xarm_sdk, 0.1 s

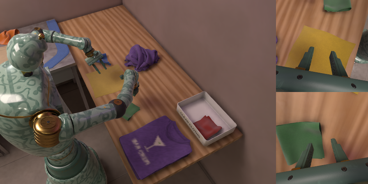R 529 33 863, -1 8 -100, 87 49 3, 45. L 434 283 941, 27 -48 -83, -96 -14 -23, 40. Base. Camera 192 -804 1984, 27 58 -77, 89 -45 -3
right.set_servo_cartesian([528.9, 32.7, 862.7, 178.4, -4.1, 119.4])
right.set_gripper_position(345)
left.set_servo_cartesian([433.9, 282.8, 941.5, -164.7, -30.3, -89.5])
left.set_gripper_position(309)
base.move(0.0, 0.0, 0.0)

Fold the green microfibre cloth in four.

right.set_servo_cartesian([527.2, 32.6, 876.1, 178.0, -3.9, 119.4])
left.set_servo_cartesian([433.8, 283.0, 941.5, -164.7, -30.2, -89.5])
base.move(-0.1, 0.1, 0.0)
